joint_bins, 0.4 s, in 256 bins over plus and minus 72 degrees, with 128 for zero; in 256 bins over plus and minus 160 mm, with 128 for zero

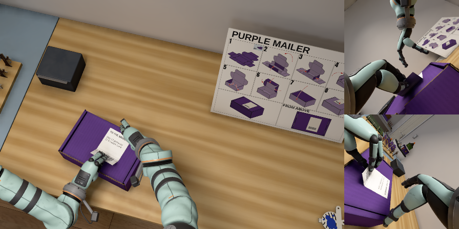R joints 89 40 -116 73 32 10 54, 602 -81 130, 27 14 -95, 44 86 26, 81, tips 13 -11 103, 17 88 105, 4 90 105. L joints 68 16 -105 84 122 108 -92, 523 -18 103, 77 -4 -64, -64 4 -77, 0, tips 13 -34 104, 18 -41 105, 7 -42 105. Torso joints 320. Base. Camera 236 -365 1346, 36 16 -92, 38 -92 -1

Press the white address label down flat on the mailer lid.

142 115 107 125 120 129 129 255 128 128 128 128 128 128 128 128 128 128 128 128 128 128 128 128 0 128 128 128 128 128 129 128 129 128 128 128 128 128
